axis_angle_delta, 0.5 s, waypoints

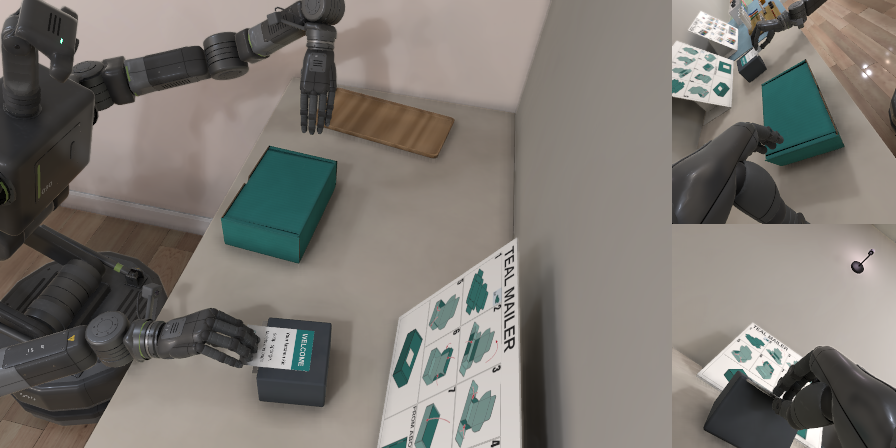R 729 -302 878, 87 17 -46, 45 9 89, 0, tips 15 41 124, 21 55 126, 4 55 126, -13 53 122, -28 50 109. L 647 262 955, -6 10 -99, -24 96 11, 96, tips 15 12 123, 21 -106 124, 4 -107 126, -13 -106 122, -28 -104 102. Base. Camera 979 -757 1674, -17 68 -71, 96 28 4

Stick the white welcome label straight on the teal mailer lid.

right position: 0.0 0.0 1.3; rotation: 0.34 0.94 0.00 0.5; thumb: 0.1 1.0 -0.3; index: -0.1 -0.7 -0.2; middle: 0.0 -0.5 -0.2; ring: 0.1 -0.3 -0.1; little: 0.0 0.0 -0.1
left position: 0.0 0.0 0.0; thumb: 0.0 0.0 0.1; index: 0.0 0.0 0.0; middle: 0.0 0.0 0.0; ring: 0.0 0.0 0.0; little: 0.0 -0.1 0.0
base: 0.0 0.0 0.0
